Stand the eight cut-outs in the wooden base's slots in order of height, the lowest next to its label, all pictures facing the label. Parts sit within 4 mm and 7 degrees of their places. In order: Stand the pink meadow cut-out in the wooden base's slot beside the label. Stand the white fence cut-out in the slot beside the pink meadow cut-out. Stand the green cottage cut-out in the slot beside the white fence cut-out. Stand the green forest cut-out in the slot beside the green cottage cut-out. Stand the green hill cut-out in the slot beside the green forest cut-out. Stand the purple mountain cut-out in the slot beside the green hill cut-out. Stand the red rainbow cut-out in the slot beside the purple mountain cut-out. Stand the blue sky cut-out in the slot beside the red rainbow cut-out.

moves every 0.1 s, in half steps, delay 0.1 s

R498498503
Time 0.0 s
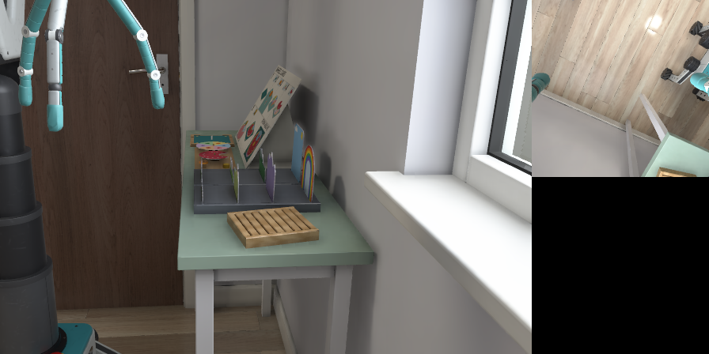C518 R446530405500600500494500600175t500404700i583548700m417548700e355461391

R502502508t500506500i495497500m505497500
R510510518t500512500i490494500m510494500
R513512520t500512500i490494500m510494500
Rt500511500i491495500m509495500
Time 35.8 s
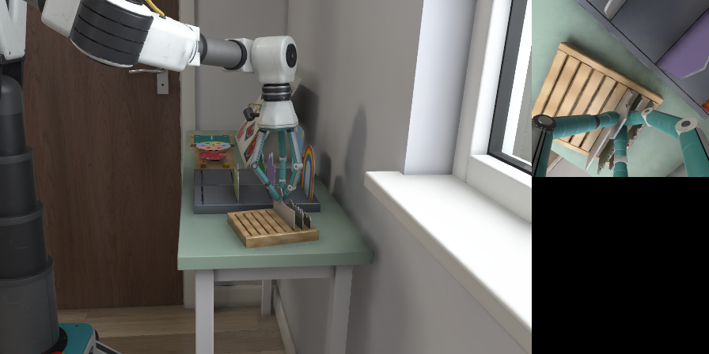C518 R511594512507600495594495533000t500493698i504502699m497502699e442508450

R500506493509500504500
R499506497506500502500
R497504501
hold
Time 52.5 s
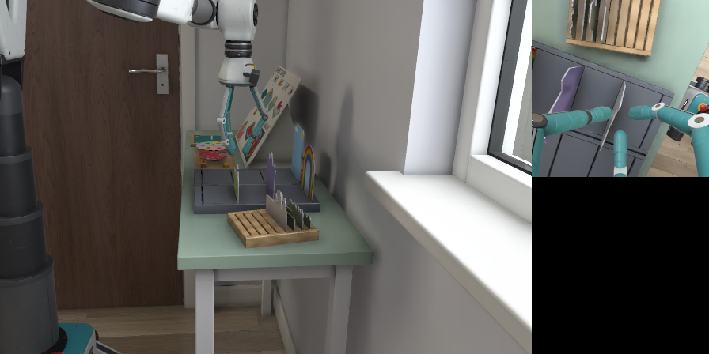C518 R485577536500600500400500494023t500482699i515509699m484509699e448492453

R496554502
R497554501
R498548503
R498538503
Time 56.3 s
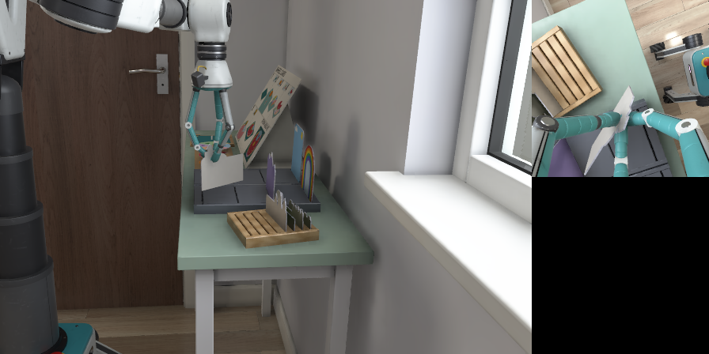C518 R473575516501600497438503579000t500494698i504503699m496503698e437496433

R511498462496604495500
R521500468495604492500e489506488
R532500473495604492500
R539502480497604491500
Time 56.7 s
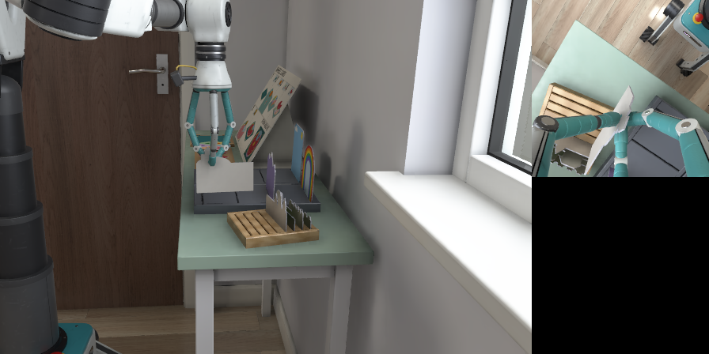C518 R476575508502600493501507600000t500494698i504503699m496503698e435497431

R549504487498604489500
R558506492498604489500
R566508498498604489500
R572510504499602487500
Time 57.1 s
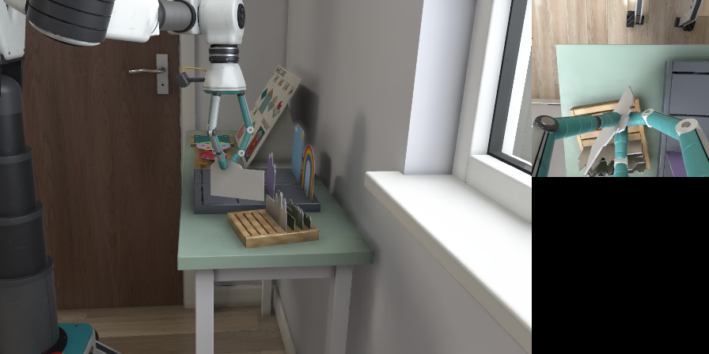C518 R484576506503600491551507586000t500494698i504503699m496503698e436500435

R574516510500598488500e521518542
R571518512500586488500
R561520513501570491500
R545524512500548493500
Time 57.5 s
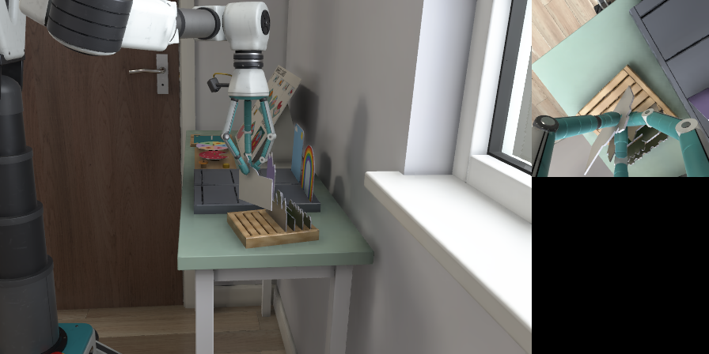C518 R496579507503599489588503547000t500494698i504503699m496503698e440503442

R531534511
R519532508
R509522504
hold
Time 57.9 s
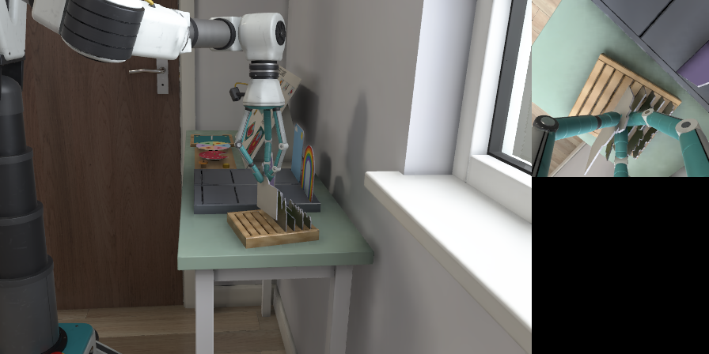C518 R502584508503599489594501533000t500494698i504503699m496503698e441506446

R499502502
R496500502501500498500
R496498502
hold
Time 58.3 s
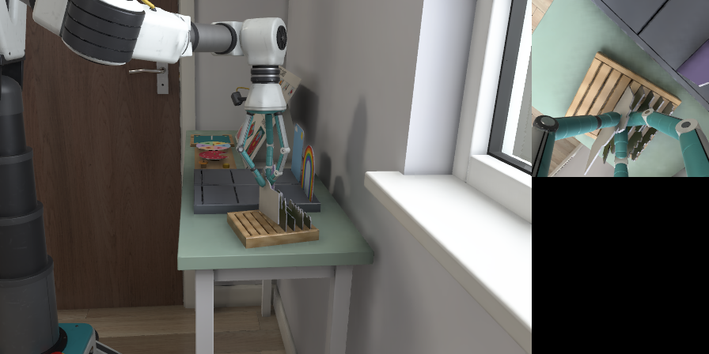C518 R502585508504599489594500533000t500494698i504503699m496503698e440506446

hold
R496498502504500498500
R494500501505498496500
R496504500505498496500
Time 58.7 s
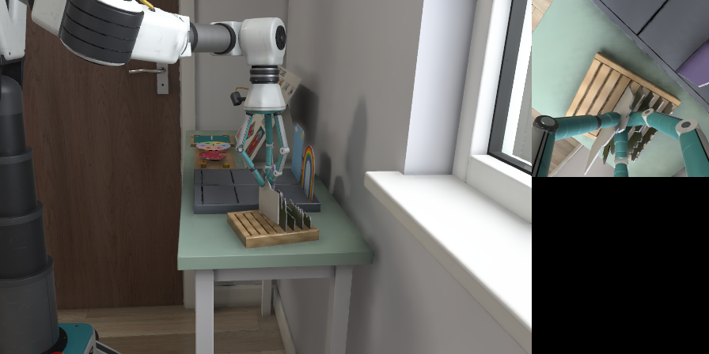C518 R502585509504599490594499533000t500494698i504503699m496503698e440507445

R496508500
R497512501
R498512503
R496510507
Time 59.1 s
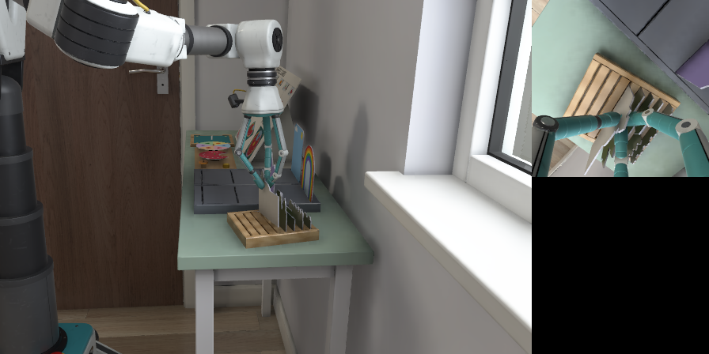C518 R502587508506600492594497534000t500494698i504503699m496503698e439508444

R494506513
R496506507506500502500
R498506499511500502500
R501506491514500504500
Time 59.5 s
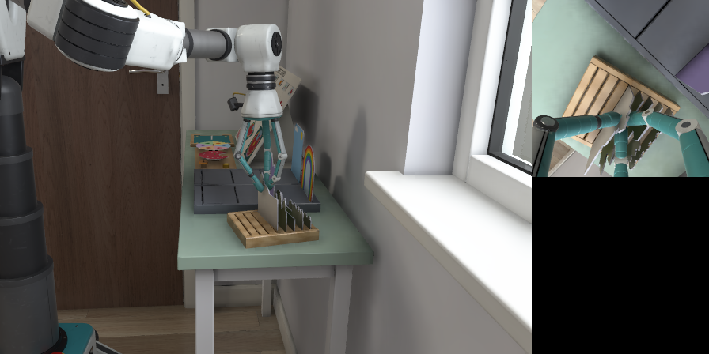C518 R501589510505600494594497534000t500494698i504503699m496503698e438509444

R502506489512500503500
R500506493511500502500
R500506496
hold
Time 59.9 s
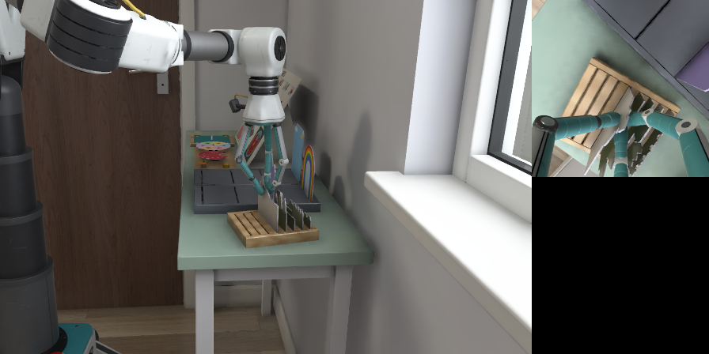C518 R502590508503600501594497534000t500494698i504503699m496503698e436509441

R497500501
hold
hold
Rt500510496i486491494m513492494
Rt500499500i500500501m500500501
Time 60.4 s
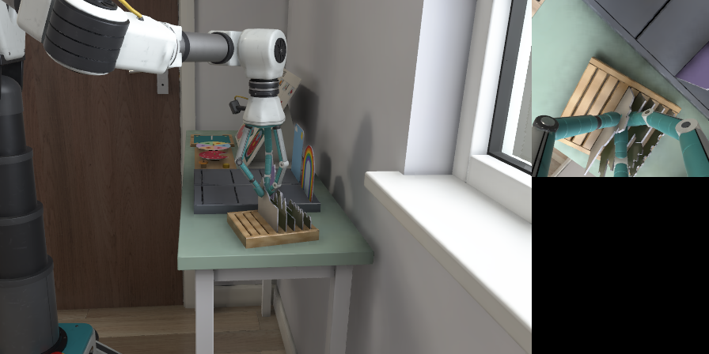C518 R502591508503600501594496533000t500494698i504504699m496504699e436509441

Ri501500500m499500500
Rt500499500i501501500m499501500
Rt500499500i501501499m499501499
Rt500498499i502501499m498501499
Rt500491500i509504500m492504500
Rt500491501i509504500m491504501
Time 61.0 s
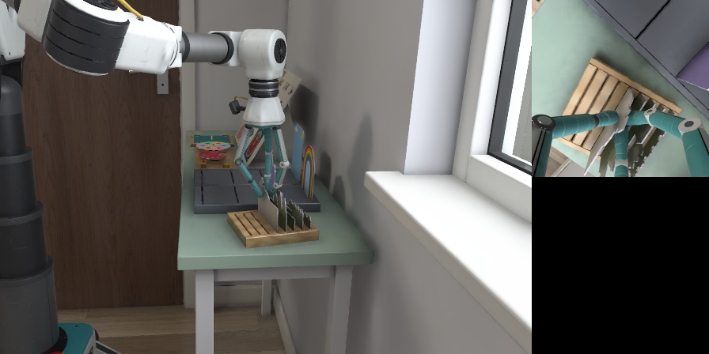C518 R502591508503600501594496533006t500490698i507506699m493506698e436509441

Rt500494501
Ri503501500
R499482502
R499454502m499500500
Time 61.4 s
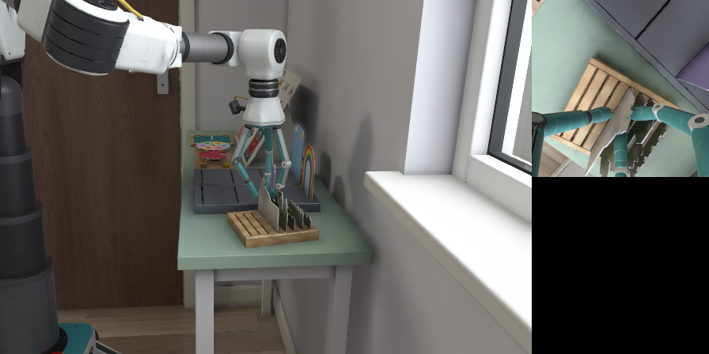C518 R502591508503600501594496533023t500482699i515509699m485509699e436509441

R499430502498496499500
R496420502498490499500e510460488
R497414505497472501500
R499410509497450501500
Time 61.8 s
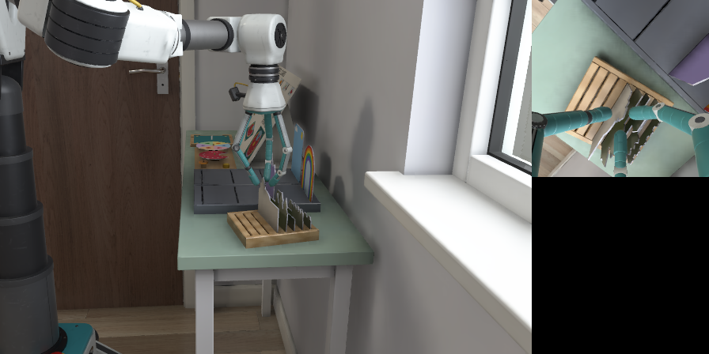C518 R502579508504600501592496539024t500482699i516509699m484509699e438504439

R501412517497428501500
R500422529497410501500
R500438540496400500500
R500454548494396501500
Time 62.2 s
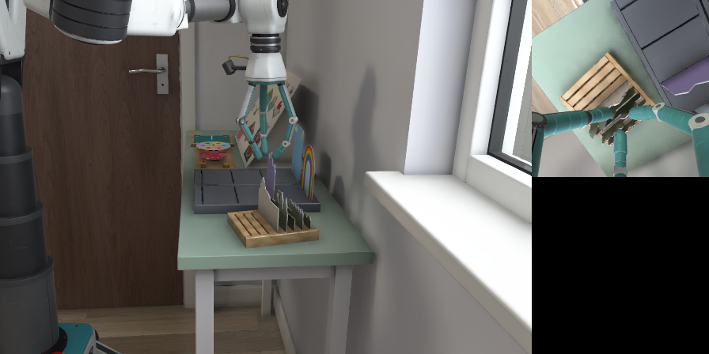C518 R502567511504600501570497571024t500482699i516509699m484509699e441497441

R502468556494394501500
R503478562496394502500e529474543
R502488566496394502500e527478546
R503494569497394501500e527484551
